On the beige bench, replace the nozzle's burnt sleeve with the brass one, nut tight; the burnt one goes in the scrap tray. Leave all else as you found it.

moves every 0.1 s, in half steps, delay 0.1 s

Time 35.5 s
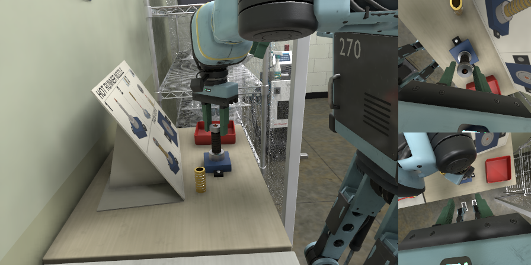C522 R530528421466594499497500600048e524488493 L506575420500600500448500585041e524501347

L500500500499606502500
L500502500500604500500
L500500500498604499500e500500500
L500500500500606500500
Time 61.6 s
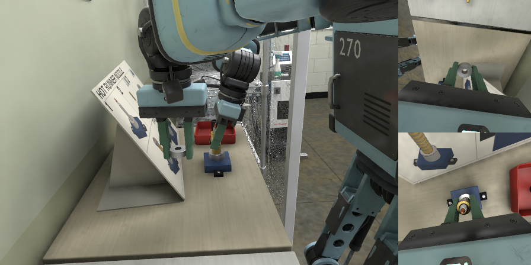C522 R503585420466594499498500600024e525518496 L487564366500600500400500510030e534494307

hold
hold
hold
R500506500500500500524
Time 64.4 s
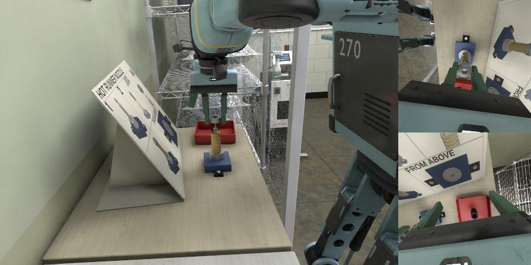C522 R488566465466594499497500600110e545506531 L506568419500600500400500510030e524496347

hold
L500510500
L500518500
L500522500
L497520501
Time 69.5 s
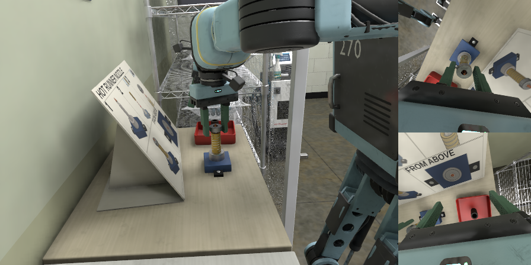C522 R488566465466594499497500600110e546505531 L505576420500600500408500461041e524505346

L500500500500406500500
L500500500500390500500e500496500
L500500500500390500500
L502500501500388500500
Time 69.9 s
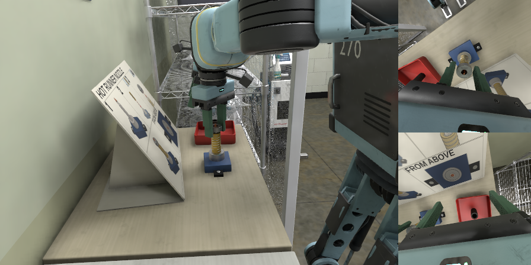C522 R488566465466594499497500600110e546505531 L505575420500600500451500413041e524504347

L502500501500388500500e500496500
L500500500500390500500
L500500500500390500500
L500502500500388500500e500498500
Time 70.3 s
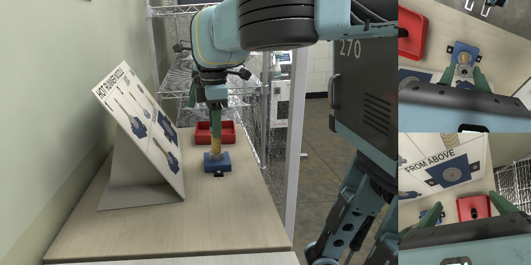C522 R488566465466594499497500600110e546505531 L505575420500600500541500409041e524504347

L500500500500388500500
L500500500502390501500
L500500500502390501500e500496500
L500500500500388500500
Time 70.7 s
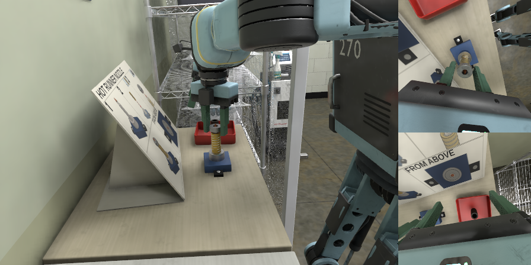C522 R488566465466594499497500600110e546506531 L505575420500600500592500460041e524504346

L500500500501388498500e501494503
L502502501501390498500
L500498500500390500500
R500502500 L500500500500388500500e499496502
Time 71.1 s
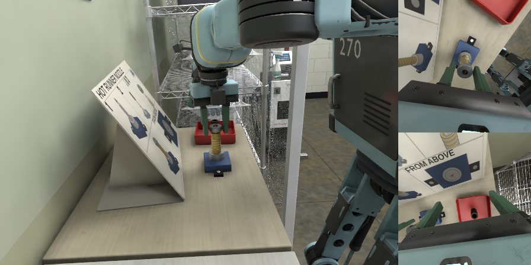C522 R488566465466594499497500600110e546505531 L506575420500600500591500541041e524503347

L500500500500388500500
L500500500500390500500
L499498502502390501500e500494500
L500500500502388501500
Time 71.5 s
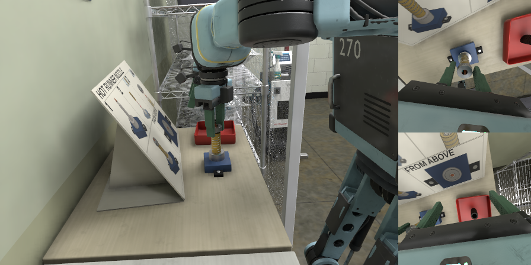C522 R488566465466594499497500600110e545506531 L505575420500600500531500595041e524502347

L500500500500390500500
L500500500501390498500e501496503
L500500500502388501500
L500498500500388500500
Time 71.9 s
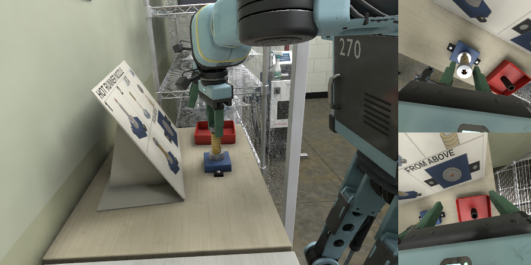C522 R488566465466594499497500600110e546505531 L505575420500600500450500587041e524501347

L502502501501396498500e499496502
L500500500500436500500
L500500500500478500500
hold
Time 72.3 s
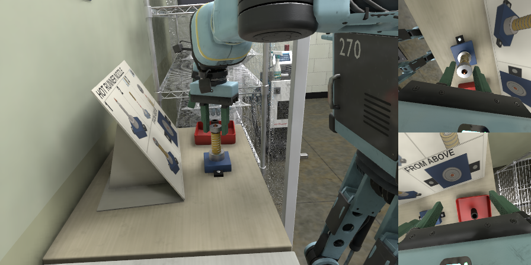C522 R488566465466594499497500600110e545506531 L506575420500600500410500543041e524501348

L500500500500500500460
hold
hold
hold
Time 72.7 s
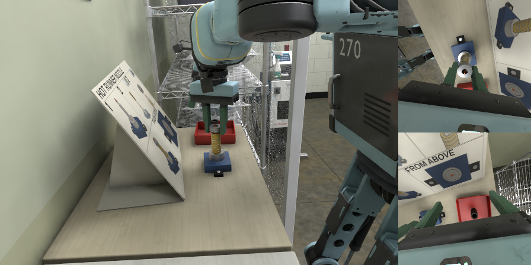C522 R488566465466594499497500600110e545506531 L506575420500600500410500543031e524501348

hold
hold
L500500500500546500500
L500500500500594500500
L500500500500610500500e501502498
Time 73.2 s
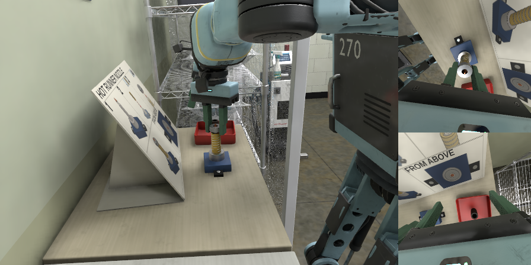C522 R488566465466594499497500600110e545506531 L506575420500600500429500571031e524502347

L499500502500610500500
L499500502500610500500
L499500502500612500500e500502500
L499500502500612500500
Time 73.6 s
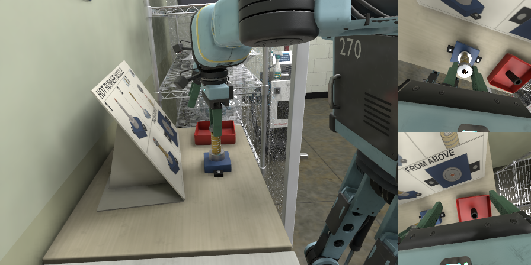C522 R488566465466594499497500600110e546506531 L506575420500600500505500600031e524502347

L499500502500612500500
L499500502500610500500e500500500
L499500502500610500500
L499500502500612500500
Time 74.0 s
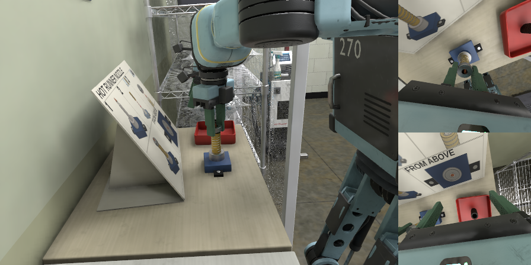C522 R488566465466594499497500600110e546506531 L506575420500600500577500564031e524503347

L499500502500612500500e499502502
L499500502499612502500
L499500502499612502500
L499500502500610500500e501500503
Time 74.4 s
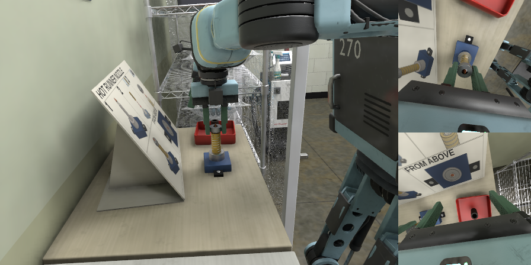C522 R488566465466594499497500600110e545506531 L506575420500600500597500475031e524504347

L499500502500610500500
L501500503499612502500
L501500503500612500500e499500502
L501500503500612500500
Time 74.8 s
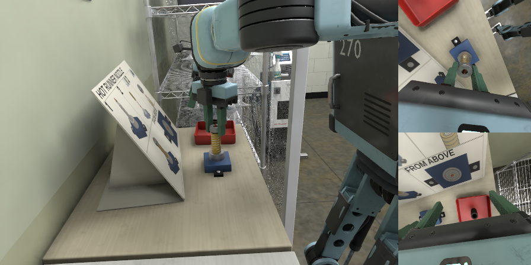C522 R488566465466594499497500600110e545506531 L505575420500600500556500417031e524504347

L501500503500612500500
L501500503500612500500e500500500
L502500501500610500500
L502500501500610500500
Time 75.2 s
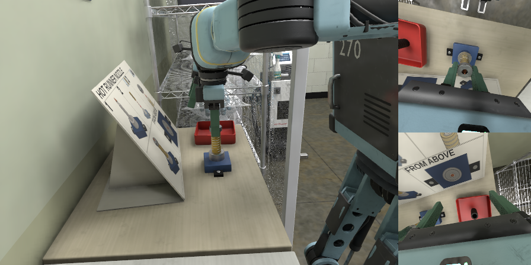C522 R488566465466594499497500600110e545506531 L505575420500600500476500403031e524504347

L502500501500612500500e502498501
L500500500500612500500
L500500500499604502500
L500500500499564502500
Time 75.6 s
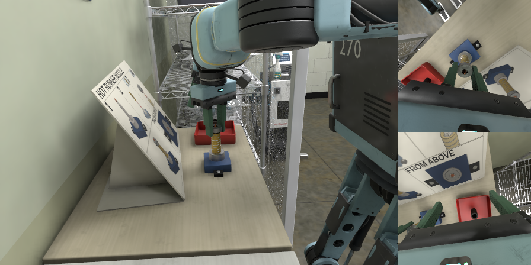C522 R488566465466594499497500600110e546505531 L505575420500600500413500451031e524505347

L500500500500524500510
hold
hold
hold
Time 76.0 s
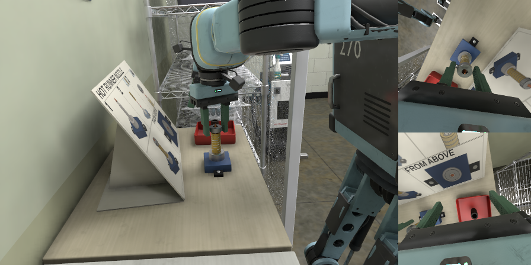C522 R488566465466594499497500600110e546505531 L506575420500600500408500461041e524505346

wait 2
L500500500500454500500e499494502
L500500500500406500500
L500498500500390500500
L500498500500390500500e500496500
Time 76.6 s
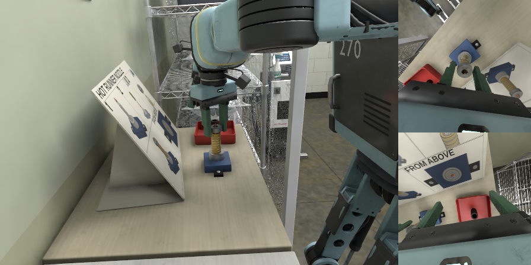C522 R488566465466594499497500600110e546506531 L506575420500600500442500418041e524505347

L500500500500388500500
L500500500500388500500
L500500500500390500500e500496500
L500500500500390500500
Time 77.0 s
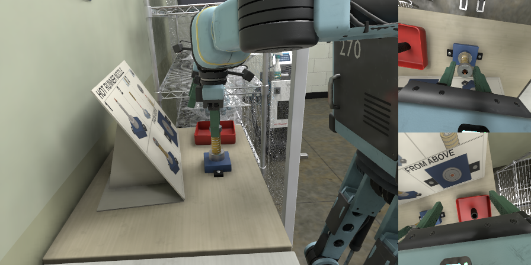C522 R488566465466594499497500600110e545506531 L506575420500600500512500401041e524504347

L500500500500388500500
L500502500500388500500e502496501
L500500500500390500500
L500498500500390500500
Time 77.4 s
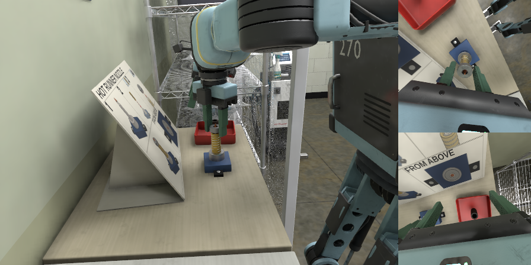C522 R488566465466594499497500600110e546505531 L505575420500600500587500451041e524503347

L500502500500388500500e500498500
L500500500502388501500
L502500501502390501500
L500500500501390498500e499496502
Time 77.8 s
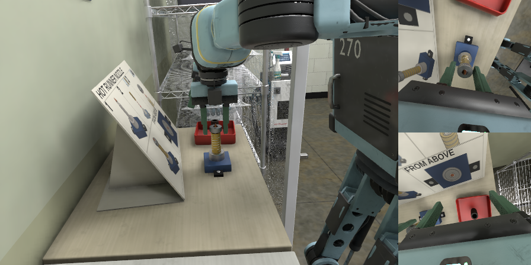C522 R488566465466594499497500600110e546506531 L506575420500600500598500522041e524504347

L500500500501388498500
L500500500500388500500
L500500500500390500500e501496503
L500500500500390500500
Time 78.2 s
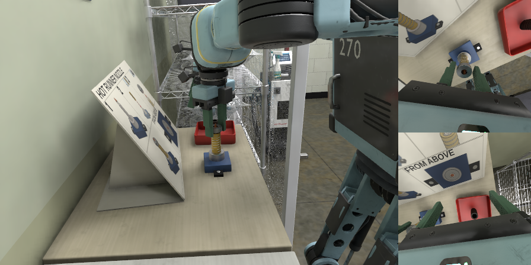C522 R488566465466594499497500600110e546506531 L506575420500600500540500591041e524503347

L500498500500388500500
L500500500500388500500e500494500
L498500499502390501500
L500500500502390501500
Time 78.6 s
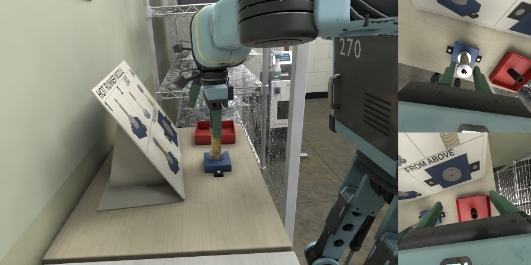C522 R488566465466594499497500600110e546506531 L505575420500600500459500591041e524502347

L500500500500388500500e499496502
L500500500500396500500
L500500500500436500500
L500500500500478500500
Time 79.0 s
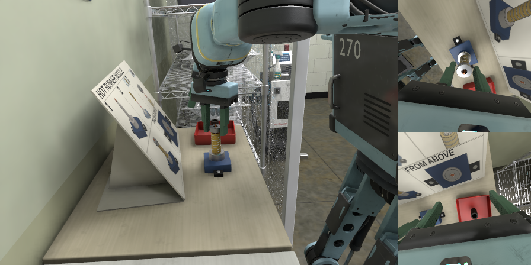C522 R488566465466594499497500600110e545506531 L506575420500600500412500547041e524502347

L500500500500496500500
L500500500500500500460
L500500500
hold
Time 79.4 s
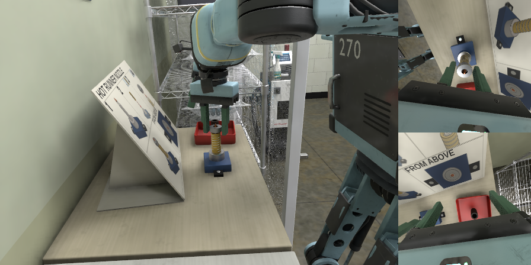C522 R488566465466594499497500600110e545506531 L506575420500600500410500543032e524502348

hold
hold
hold
L500500500500546500500e503498499
L500500500500594500500
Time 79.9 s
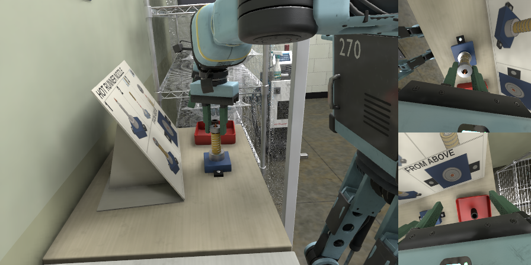C522 R488566465466594499497500600110e546506531 L506575420500600500422500563031e524501348

L500500500500610500500
L499500502500610500500e498502499
L499500502500610500500
L499500502500612500500
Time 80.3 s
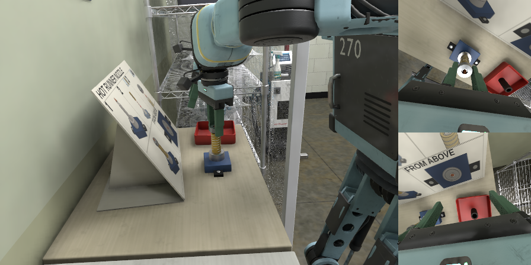C522 R488566465466594499497500600110e545506531 L506575420500600500494500600031e524502347

L499500502500612500500e500500500
L499500502500612500500
L499500502500612500500
L499500502500610500500e501502503
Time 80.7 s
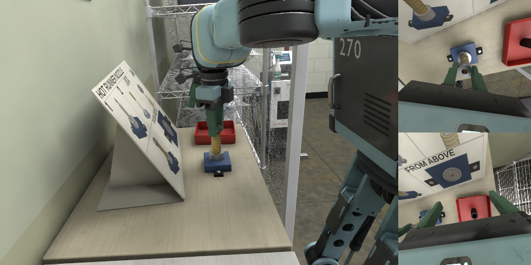C522 R488566465466594499497500600110e545506531 L506575420500600501570499571031e524503347

L499500502499610502500
L499500502499612502500
L499500502499612502500e500500504
L499500502499612502500
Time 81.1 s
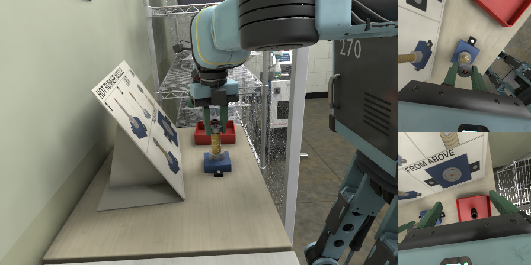C522 R488566465466594499497500600110e546506531 L506575420500600500600500496031e524504347

L499500502499610502500
L499500502499610502500e499500502
L501500503500612500500
L501500503500612500500
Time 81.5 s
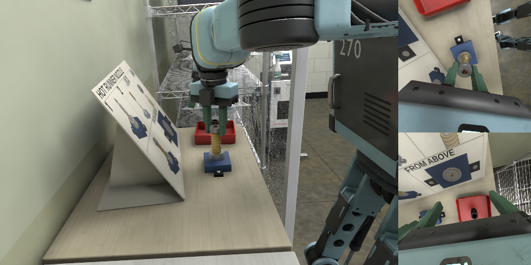C522 R488566465466594499497500600110e545506531 L505576420500600500572500430031e524504347

L501500503500612500500e500498500
L501500503500612500500
L501500503500610500500
L502500501500610500500e500500500
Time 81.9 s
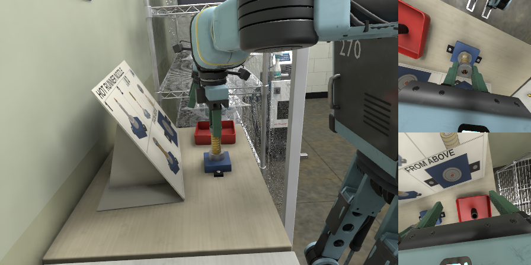C522 R488566465466594499497500600110e545506531 L505576420500600500497500400031e524505347

L502500501500612500500
L502500501500612500500
L500500500499612502500e500500500
L500500500500604500500
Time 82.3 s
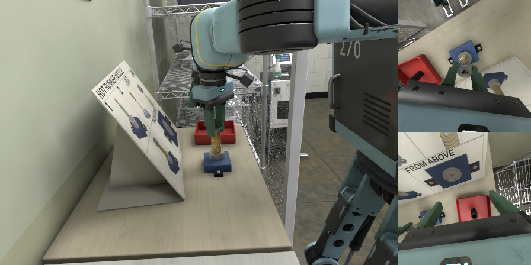C522 R488566465466594499497500600110e546506531 L505576420500600500423500436031e524505347

L500500500500564500500
L500500500499524502510
hold
L500500500500500500500
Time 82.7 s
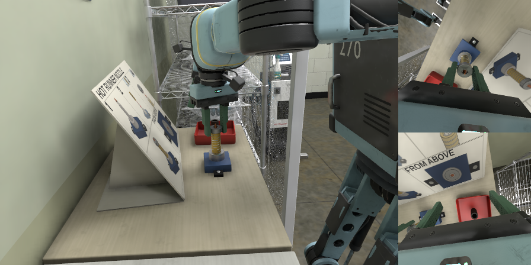C522 R488566465466594499497500600110e546506531 L506576420500600500408500461041e524505347

hold
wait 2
L500500500500452500500e502494501
L500500500500406500500
L500498500500390500500
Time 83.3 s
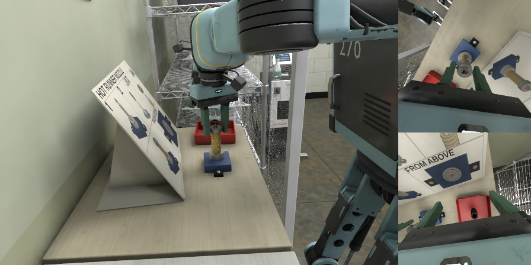C522 R488566465466594499497500600110e546505531 L505576420500600500420500440041e524505347

L500502500500390500500e498498499
L500500500500390500500
L500500500500390500500
L500498500500388500500e502496501
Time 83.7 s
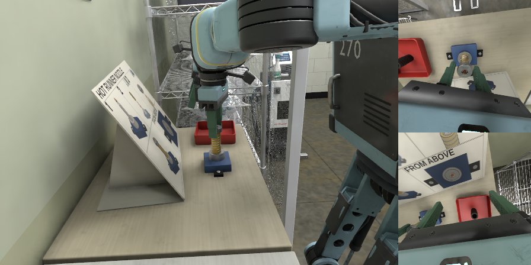C522 R488566465466594499497500600110e545506531 L506576420500600500490500400041e524505347

L500500500500388500500
L500500500500390500500
L500502500500390500500e500498500
L500500500500388500500
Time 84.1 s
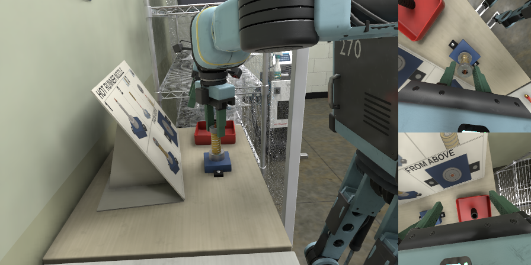C522 R488566465466594499497500600110e546506531 L506576420501600500567500426041e524504347

L502498501500388500500
L500500500500390500500e500496500
L498500499502390501500
L500500500500388500500e500494500
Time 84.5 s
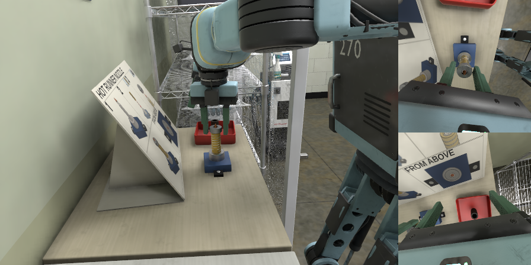C522 R488566465466594499497500600110e546506531 L505575420500600500600500500041e524504347

L502502501500388500500
L499500502500390500500
L500500500500390500500e500496500
L500500500500388500500
